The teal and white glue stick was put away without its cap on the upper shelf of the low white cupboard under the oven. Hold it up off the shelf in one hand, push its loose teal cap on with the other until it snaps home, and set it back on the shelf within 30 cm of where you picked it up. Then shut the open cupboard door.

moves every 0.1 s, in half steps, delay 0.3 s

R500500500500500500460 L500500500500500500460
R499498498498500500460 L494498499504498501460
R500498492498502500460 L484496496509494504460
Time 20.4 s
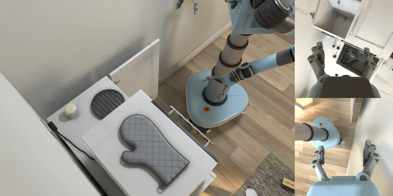C560 R558791583486591462418510556104e641732630 L579797432414537466547537420104e689725452

R499498485496504499460 L473496493517488508460
R498496481492504498469 L461494490524480512500
R498494475490504498500 L451492490532476514500
R497494470488506497500 L443492488537474517500
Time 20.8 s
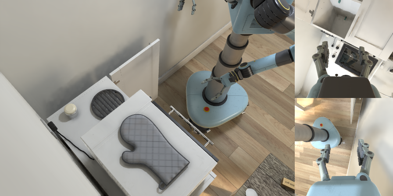C560 R558791581485591461418511556070e641733629 L577797432414537465549542423077e688726452

R496494464486508497500 L441490488541472518500
R496492458484508496500 L441488488541472518500
R495490453480510497500 L439486489541472518500
R493490451478510497500 L438486491541472516500
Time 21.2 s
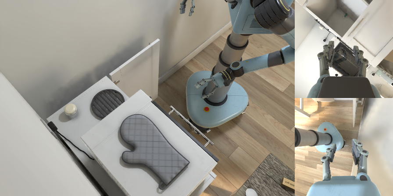C560 R558790576485588455421517559046e642736626 L565795429417536458555564447056e682733454

R492488449479510495500 L438486491541472516500
R490488448479510493500 L440484493541472516500
R490488448477510494500 L439482495542474514500
R490488450477510494500 L436482499542474514500
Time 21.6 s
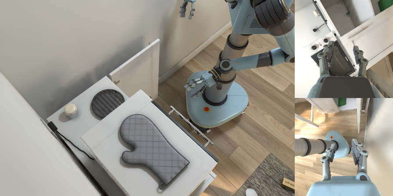C560 R556788565484581443426528561046e643742619 L552793427421539452553583482056e673742455

R490486450477510494500 L435480503542474512500
R487484452477510492500 L437478505543474510500
R485486453477510492500 L438476509545476511500
R485486453477510492500 L437474513545476511500
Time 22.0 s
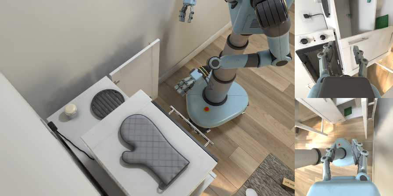C560 R554786554483571432432542561046e642749609 L538789426427546450542589520056e660750456

R482484454477510492500 L437472515545476509500
R482484456477508492500 L438470520547476510500
R482486456477508492500 L439466522548476508500
R479484458477508492500 L438464524546478507500
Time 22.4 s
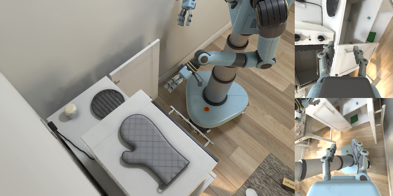C560 R551783543481560422440556557046e641754598 L524784428432556454528579555056e644757457

R481486460477508492500 L438460528546478507500
R482486465479508493500 L439458530546476505500
R483486469483506494500 L439456530546476505500
R484490471485506494500 L439454530546478505500
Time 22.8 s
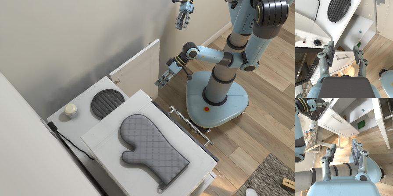C560 R547780534479547414447569550046e638757588 L510777433436567463511555583056e625761456

R487492476486506497500 L443454529544478505500
R490492481488504497500 L450458527538480503500
R493492486490502498500 L460466521531486501500
R495494488492502498500 L471474516522490501500
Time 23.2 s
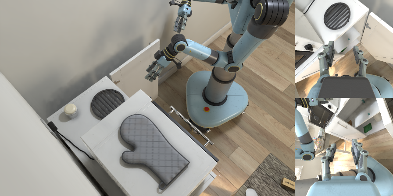C560 R543777527477536410453577543046e636759580 L496767440438575476492524597056e605760454

R498496493 L484486508514494501500
L495494503
hold
hold
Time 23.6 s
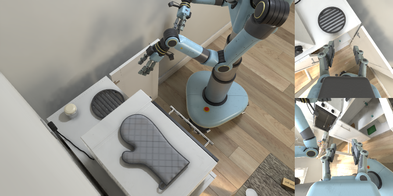C560 R541776524476530408455581538046e635760577 L488760444440578486481503598056e591757452

hold
R500502500 L500502500
R500510500e500510498 L500508500e498510501
R500520498e500522498 L500520500e498520501
R500530500500500498500e500530500 L500530500e498532501
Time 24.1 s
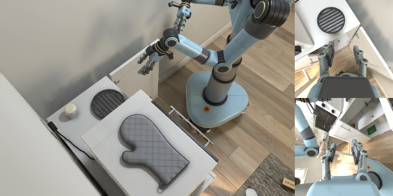C560 R542776524476530408455581538046e635760576 L488760444439578486481502598056e590757451

R500536500e500536500 L500536500e498538501
R502544500e502540500 L502544500e500542502
R502552500e502542499 L502552500e504544501
R500550500e500542500 L500552500e502544500
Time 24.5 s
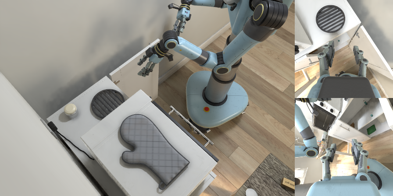C560 R541780524476531408456581539046e635764576 L488765444439578486481502598056e590761451

R500544500e500542500 L500544500500500500500e498542500
R500540500e500540500 L500540500e498542501
R500540500e502540500 L502540500e498542501
R500542500e500540500 L502542500e498542500
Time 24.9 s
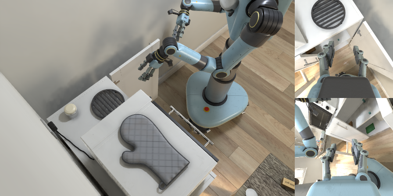C560 R542791524476531408456581539046e635773576 L488776444440579486481502598056e591771451

R500540500e502540500 L500540500e496542499
R500540500e502540500 L500540500e496542499
R502538500e502540500 L500540500e496542501
R502540500e502540500 L500542500e498542501
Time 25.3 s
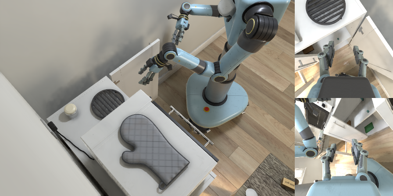C560 R542801524476531408456581539046e635782576 L488785444440579486481502598056e591780452

R500540500e500540500 L500538500500500498500e496542501
R500540500e500540500 L500538500e496542499
R500540500e500540500 L500542500500500500500e500542500
R500538500e500540500 L502540500e500542502
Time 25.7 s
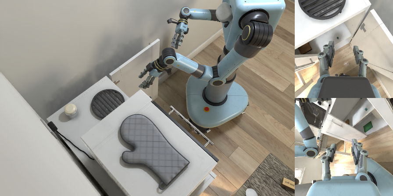C560 R542809524476531408456581539046e635791576 L488794444440579486481502598056e591790452

R500538500e500540500 L502536500e498542501
R500540500e502540500 L500538500e498542500
R500542500e502540500 L500542500e498544500
R500540500e502540500 L500540498e498544500
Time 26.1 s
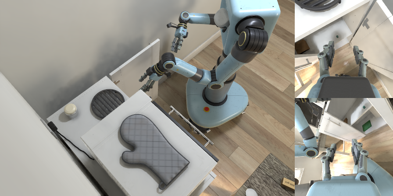C560 R542818524476531408456581539046e635800577 L488803444440579487481502598056e590799452

R500540500e502540500 L500540500e498544500
R500540500e500540500 L500540500e498544501
R500536500e501540502 L500536500e496544501
R500526500e501540504 L500526500e491542502
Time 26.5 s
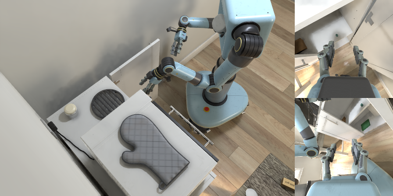C560 R542827524476531408456581539046e635808577 L488812444440579487481502598056e590808452

R500516500e500528502 L500516500e491530502
R500508500 Le498514501
R500502500 L500500500500500502500
hold
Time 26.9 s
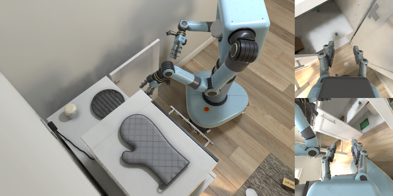C560 R542835524476531408456581539046e635817577 L488819444440579487481502598056e589818452

hold
hold
hold
R500504500 L500504500
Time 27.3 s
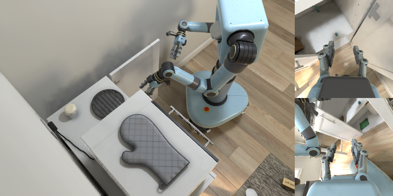C560 R542836524476531408456581539046e635819577 L488820444439578486481502598056e589819452

R500512500e502510500 L500512500e498512500
R502522500e502520500 L500524500500500498500e498524500
R502530500e502530500 L500532500e496534499
R500538500e502536500 L500538498e500540500
R500548500e500538500 L502548499e504546501
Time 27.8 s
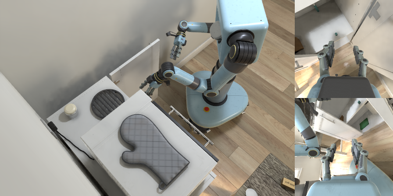C560 R542837524476531408456581539046e635819577 L488821444439578486481502598056e589820452

R500552500e500538500 L502552500e506546501
R502548500e502538500 L500550500e504544501
R502542500e502538500 L500544500e500544502
R502540500500500498500e500538500 L500540500e498544501
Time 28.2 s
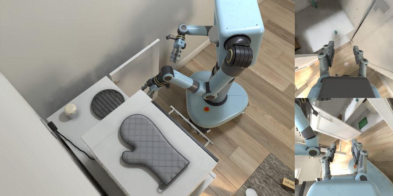C560 R542846524476531408456581539046e635827577 L488830444440579486481502598056e589829452

R500542500e500538500 L502542500e498544501
R500544500e500538500 L500544500e498544501
R500540500e502538500 L500540500e496544501
R500540500e501538502 L500540500e496544501
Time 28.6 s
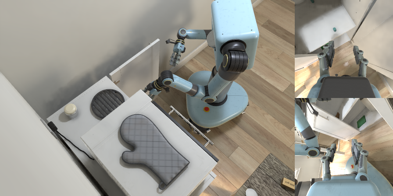C560 R542856524476531408457581539046e635835578 L488841444440579486481502598056e589839452

R502542500e502538500 L500542500500500500500e498544501
R500540500e501536502 L500542500e496544501
R500540500e500536502 L502540500e498544501
R500538500e500536502 L502538500e496544501
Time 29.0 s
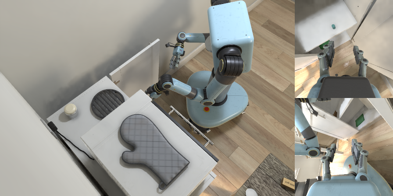C560 R542865524476531408457581539046e635844578 L488850444440579487481502598056e589848452

R500540500e501536502 L500540500e496544501
R500540500e502536500 L500540500e496544501
R500542500e500536500 L500542500e498544501
R500540500e500536502 L500540500e496544501
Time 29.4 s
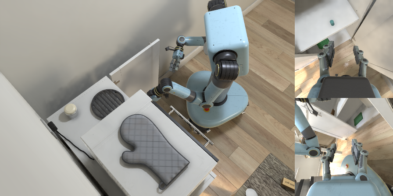C560 R542874524476531408457581539046e635852578 L489859444440579487481502598056e588858453

R500542500e500536502 L500542500e498544501
R500540500e501536502 L500538500e496544501
R500538500e501536502 L500538498e496544501
R500538500e500536502 L500538500e496544501
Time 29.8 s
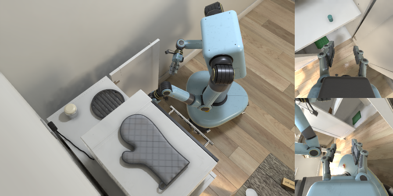C560 R542884524476531408457581539046e635860579 L488868444440579487481502598056e588868453

R498534500500500502500e500534502 L500532500e493542502
R498524500e501532504 L500522500e489540503
R500514500e501520502 L498514500e491526502
L498504500500500502500e498510501
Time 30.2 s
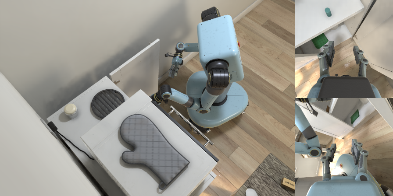C560 R542893524476531408457581539046e635868579 L489877444440579487481502598056e587878453

R500500500
R500502500
hold
hold
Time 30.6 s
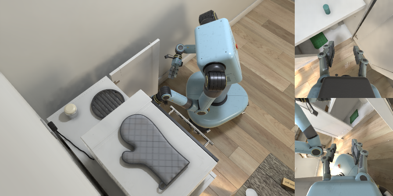C560 R542896524476531408456581539046e635873580 L488880444440578486481502598056e585883454

L490498491500498500500
L474494481500494502500
L456492471497490503500
L442486461497488505500
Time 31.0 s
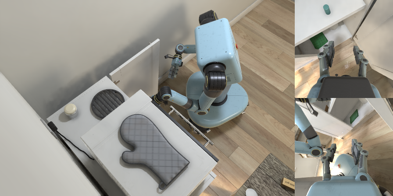C560 R541896524476531408456581539046e634873580 L488880444439578486481502598056e586883454

L430484448497484505500
L422482440497482505500
L421480437497482505500
L422480433496482507500
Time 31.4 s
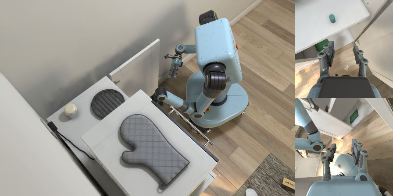C560 R541896524476531408456581539046e635873580 L479878438439577481474503597056e577883446

L425484430496482507500
L427486429497482505500
L428488425499482506500
L430490423498484508500
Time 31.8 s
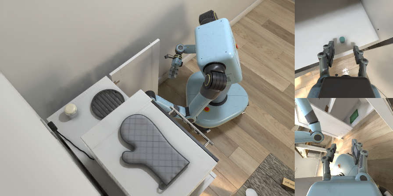C560 R541896524476531408456581539046e635873580 L462875424439574471461504592056e562877435

L433492420498484508500
L436494418499484506500
L438496417499484506500
L442496418499484506500
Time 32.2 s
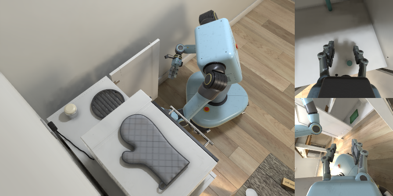C560 R541896524476531408456581539046e635873580 L446873407441571462449504586056e549870426

L448494426499484506500
L456494436501486506500
L467496451499492504500
L479496466499494504500
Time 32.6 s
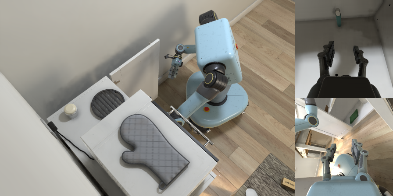C560 R541896524476531408456581539046e635873580 L432872389444569454439502579056e539860421

L491496485
L497498497
hold
hold
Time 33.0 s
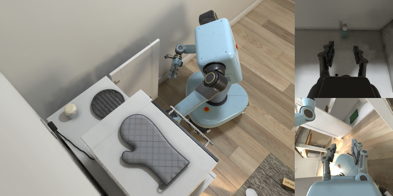C560 R541896524476531408456581539046e635873580 L425871378446568450432500574056e532852419

hold
L492506492
L481514483
L471518476500502500500
L462516470498504501500
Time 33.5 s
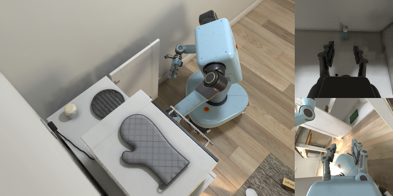C560 R541896524476531408456581539046e635873580 L424871377445567450432500573056e531852419

L459516467
L459516467498502501500
L465512475500504502500
L476510482500504502500
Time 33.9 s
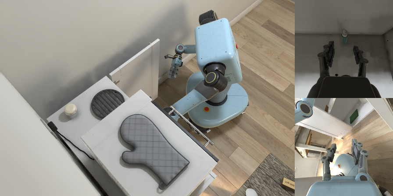C560 R541896524476531408456581539046e635873580 L418875372445567450433500574056e527846419

L485506486
L490502491
L495498497500500502500
hold
